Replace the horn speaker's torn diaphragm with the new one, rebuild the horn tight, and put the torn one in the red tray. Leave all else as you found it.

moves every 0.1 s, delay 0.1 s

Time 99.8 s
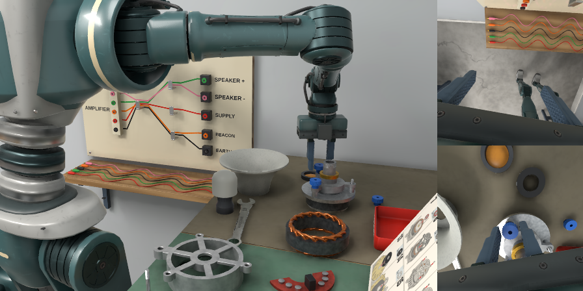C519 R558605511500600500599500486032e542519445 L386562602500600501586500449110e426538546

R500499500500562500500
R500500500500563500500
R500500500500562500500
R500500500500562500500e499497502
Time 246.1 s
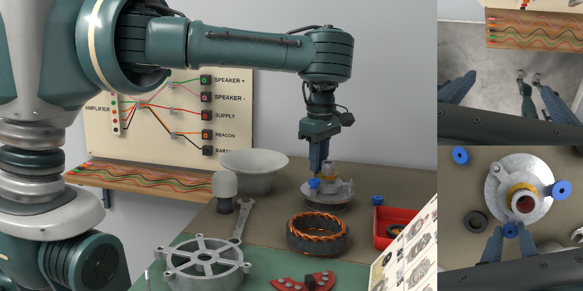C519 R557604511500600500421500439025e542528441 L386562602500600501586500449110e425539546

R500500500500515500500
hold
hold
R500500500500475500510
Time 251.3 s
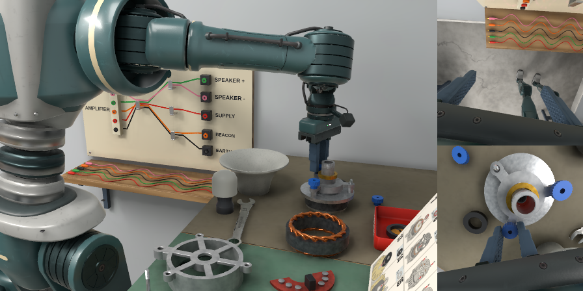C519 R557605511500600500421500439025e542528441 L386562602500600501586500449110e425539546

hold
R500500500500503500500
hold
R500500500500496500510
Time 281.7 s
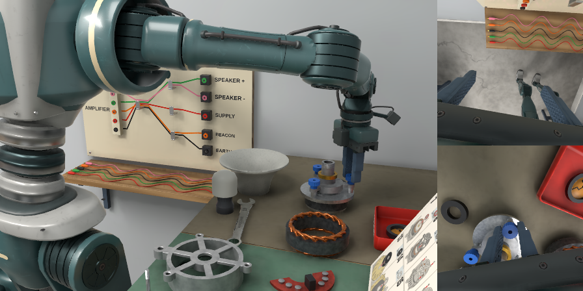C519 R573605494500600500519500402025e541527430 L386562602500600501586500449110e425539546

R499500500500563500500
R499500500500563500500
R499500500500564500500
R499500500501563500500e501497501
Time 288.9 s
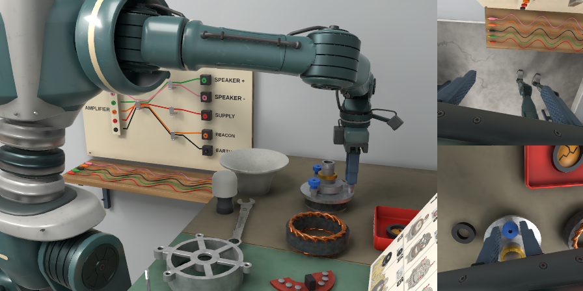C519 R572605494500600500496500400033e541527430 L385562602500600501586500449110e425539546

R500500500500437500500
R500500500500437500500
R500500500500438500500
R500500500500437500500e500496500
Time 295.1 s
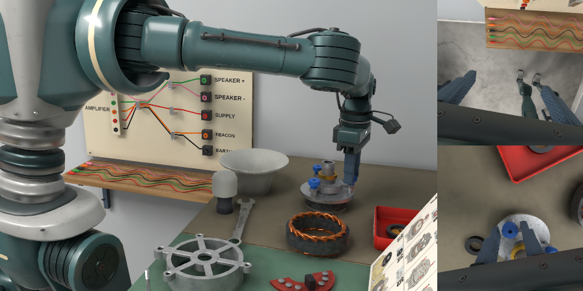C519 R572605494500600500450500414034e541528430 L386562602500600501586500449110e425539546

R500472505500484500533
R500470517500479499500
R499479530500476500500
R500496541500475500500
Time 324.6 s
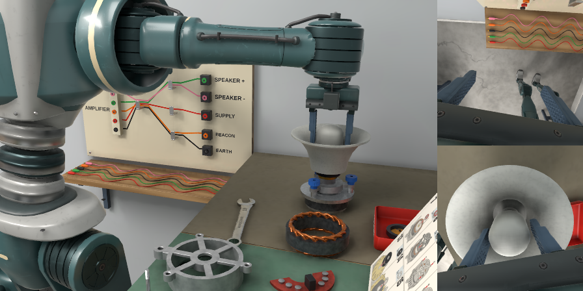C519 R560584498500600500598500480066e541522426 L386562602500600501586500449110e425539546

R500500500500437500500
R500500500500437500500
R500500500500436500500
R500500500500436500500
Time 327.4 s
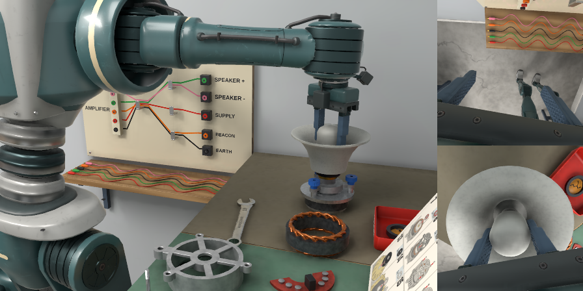C519 R560584498500600500546500411057e541523426 L386562602500600501586500449110e425539546

R500500500500562500500
R500500500500563500500e500499499
R500500500501563500500
R500500500501563500500
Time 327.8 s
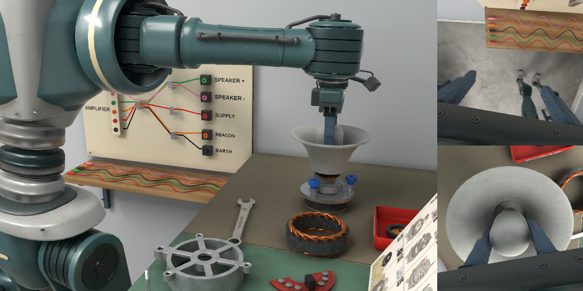C519 R560584498500600500460500408057e541523426 L385562602500600501586500449110e425539546

R500500500500564500500
R500500500500559500500
R500500500501538500500
Re500497498
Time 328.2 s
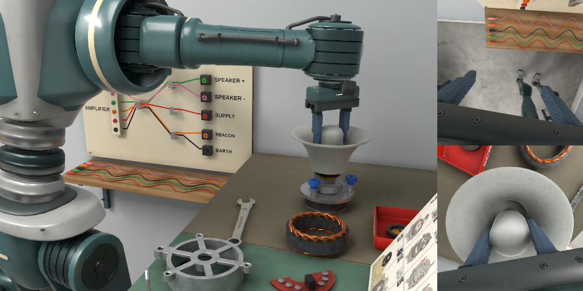C519 R560584498500600500405500470057e541523426 L386562602500600501586500449110e425539546

R500500500500503500500
hold
hold
R500500500500475499510
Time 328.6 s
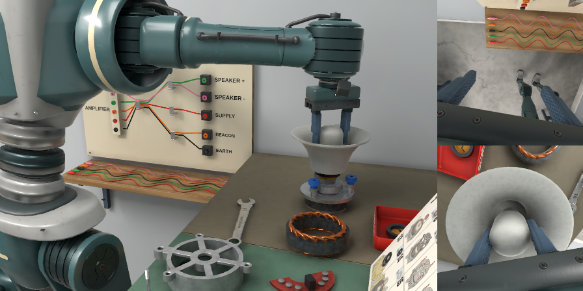C519 R560584498500600500403500476057e541522426 L386562602500600501586500449110e425539546

R500500500500450499509
R500500500500437500500
R501500500500436500500
R500500500500438500500
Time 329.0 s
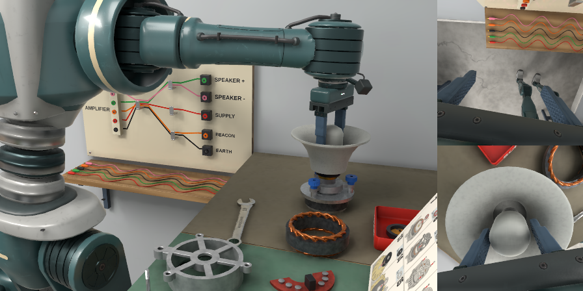C519 R560584498500600500439500420066e541523426 L386562602500600501586500449110e425539546

R500500500500437500500e500498499
R500500500500437500500
R500500500500436499500
R500500500500437499500
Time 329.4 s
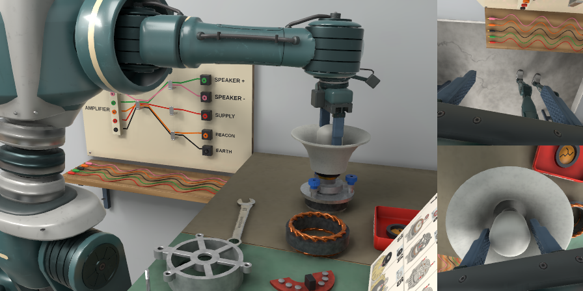C519 R560584498500600500525500403066e541522426 L385562602500600501586500449110e425539546

R500500500500438500500
R500500500499437500500
R500500500499437500500e501497502
R500500500500436500500
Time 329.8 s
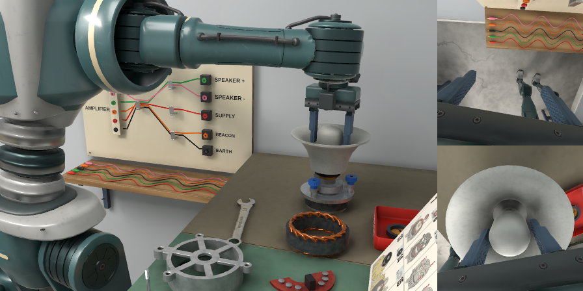C519 R560584498500600500591500459066e541523426 L386562602500600501586500449110e425539546

R500500500500437500500
R500500500500437500500
R500500500500437500500
R500500500500437500500
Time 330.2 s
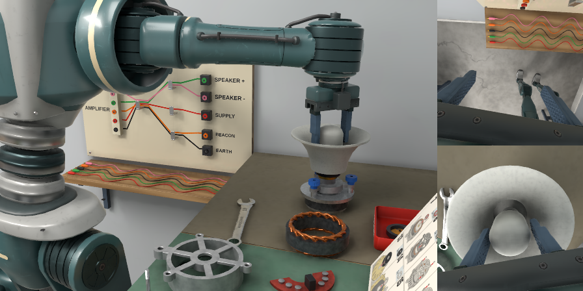C519 R560584498500600500589500545066e541522426 L386562602500600501586500449110e425539546

R500500500500437500500
R500500500500437500500e500498499
R500500500500437500500
R500500500500437500500
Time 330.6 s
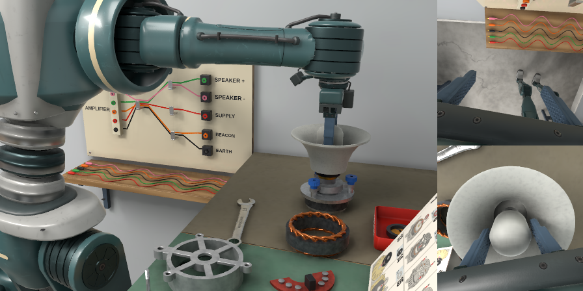C519 R560584498500600500519500598066e541523426 L386562602500600501586500449110e425539546

R500500500500437500500
R500500500500437499500
R500500500500441499500
R500500500499463500500
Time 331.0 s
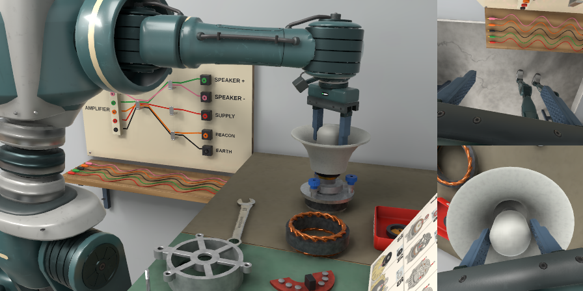C519 R560584498500600501436500577066e541523425 L386562602500600501586500449110e425539546

R500500500499484500500e501495501
hold
hold
hold
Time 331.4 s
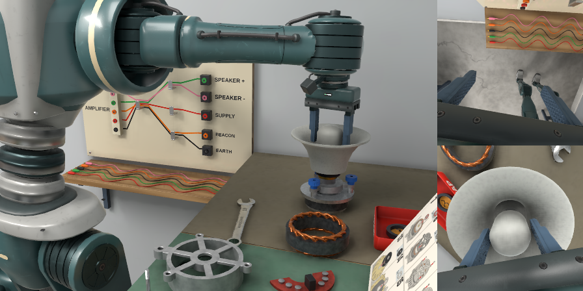C519 R560584498500600500419500559066e541522426 L386562602500600501586500449110e425539546

R500500500500524500488
R500500500501548500500
R500500500501560500500
R501500500500561500500
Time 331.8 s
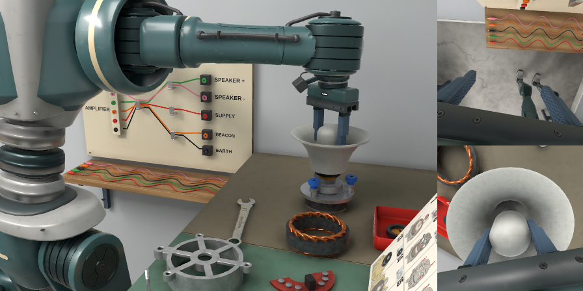C519 R560584498500600500452500588057e541522426 L386562602500600501586500449110e425539546

R501500500500560501500
R501500500501560500496
R501500500501560500500
R501500500501560500500
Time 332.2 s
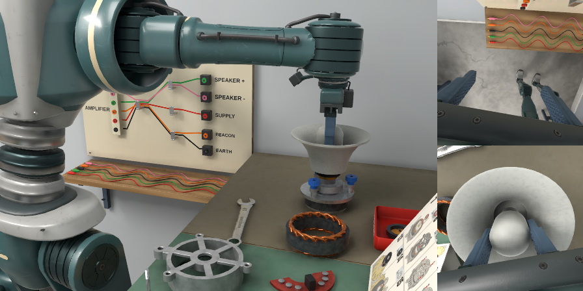C519 R560584498500600500535500594057e541522426 L385562602500600501586500449110e425539546

R501500500501561500500e500498498
R501500500501560500500
R501500500501561500500
R501500500501560499500
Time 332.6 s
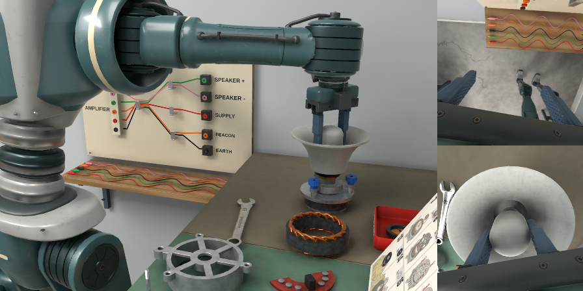C519 R560584498500600500594501534057e541522426 L385562602500600501586500449110e425539546

R501500500501560499500
R500500500501558499500
R500500500500545499500
R500500500500530500500
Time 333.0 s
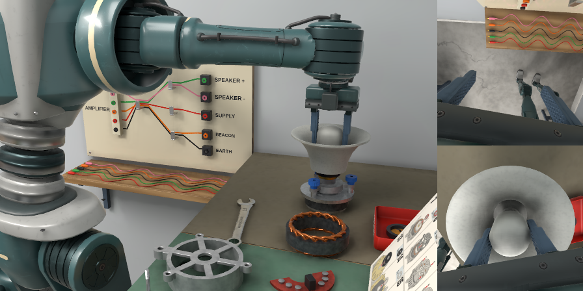C519 R560584498500600500589500454057e541523426 L386562602500600501586500449110e425539546

R500500499500521500500e500497498
R500500499500519499500
R500500500500519500500
R500500500500519500500
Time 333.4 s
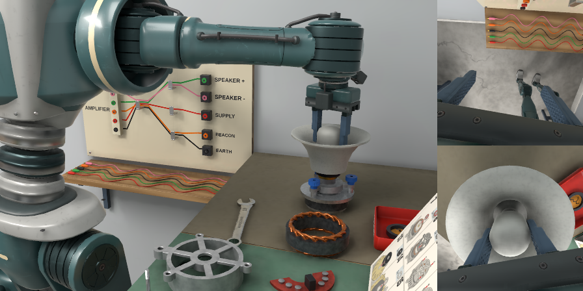C519 R560584498500600500571500429057e541522426 L386562602500600501586500449110e425539546

R500500500500515500500
R500500500500510500500
R500500500500496500500
hold
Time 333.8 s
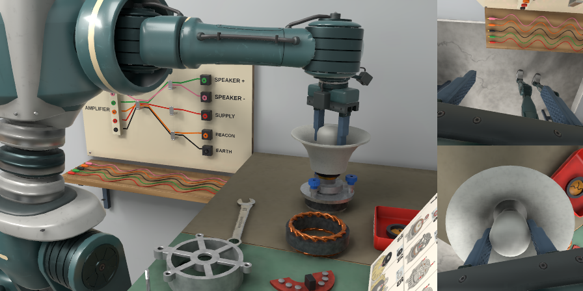C519 R560584498500600500557500418057e541523426 L386562602500600501586500449110e425539546

R500500500500495500500
hold
hold
R500500500500499500513
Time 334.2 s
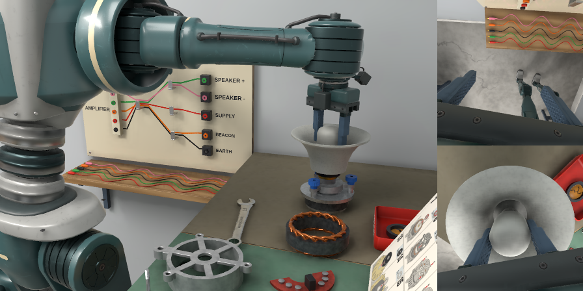C519 R560584498500600500562500422057e541523426 L386562602500600501586500449110e425539546

hold
hold
hold
R500492500
R500478500
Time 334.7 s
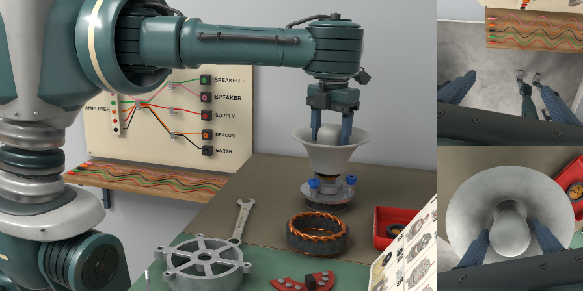C519 R560584498500600500563500422070e541523426 L386562602500600501586500449110e425539546

R500463500
R499453501
R491454504500500500540
R478460510
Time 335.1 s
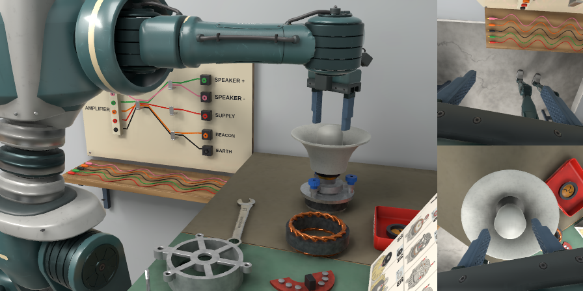C519 R560571498500600500563500422070e541520426 L385562602500600501586500449110e425539546

R466473515
R458488519
R453497521e502496519
R451500522e502495523
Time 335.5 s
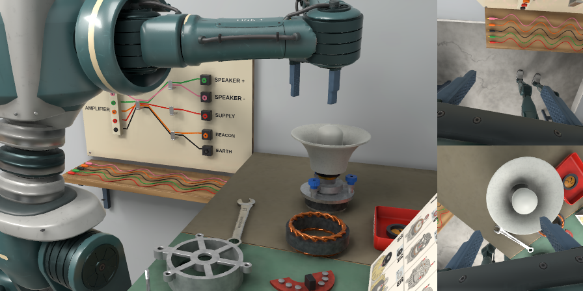C519 R548559504500600500563500422101e542518430 L385562602500600501586500449110e425539546

R455500520
R460500518
R472500513
R487501506
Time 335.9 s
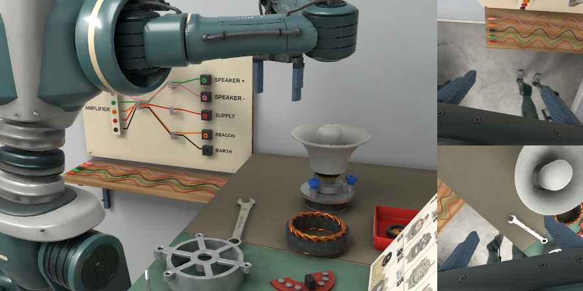C519 R529559512500600500563500422110e542517439 L385562602500600501586500449110e425539546

hold
hold
hold
hold
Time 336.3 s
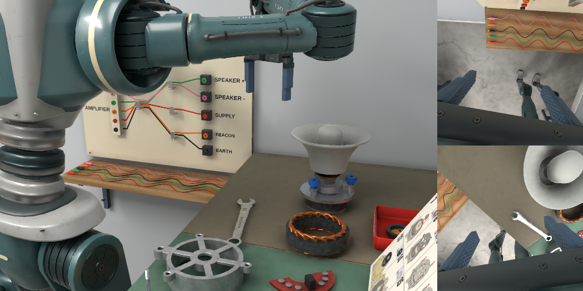C519 R526559513500600500563500422110e543517441 L386562602500600501586500449110e425539546

hold
hold
hold
hold
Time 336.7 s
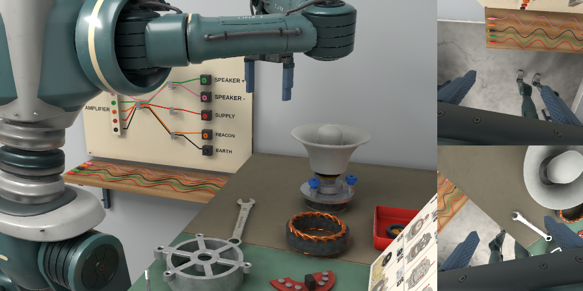C519 R526559513500600500563500422110e543517441 L386562602500600501586500449110e425539546

hold
hold
hold
hold
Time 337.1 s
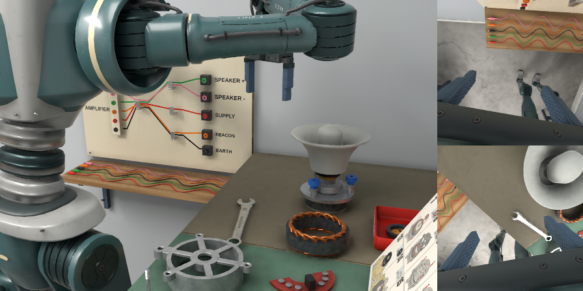C519 R526559513500600500563500422110e543517441 L385562602500600501586500449110e425539546

done
